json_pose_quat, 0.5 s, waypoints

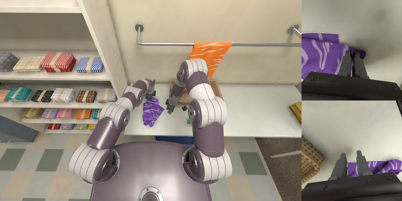R 441 -148 65, 0 0 -100, -88 47 1, 27. L 578 8 15, 4 0 -100, 98 -18 4, 10. Base. Head 0 57. Camera 14 -1 877, 54 0 -84, 0 -100 0
{"right": {"position": [0.441, -0.148, 0.065], "rotation": [0.001, 0.514, -0.858, -0.003], "gripper": 0.027}, "left": {"position": [0.578, 0.008, 0.015], "rotation": [0.014, 0.767, 0.641, 0.017], "gripper": 0.010}, "base": [0.000, 0.000, 0.000], "head": [0.002, 1.001]}

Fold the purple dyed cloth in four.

{"left": {"position": [0.576, 0.010, 0.031], "gripper": 0.007}}
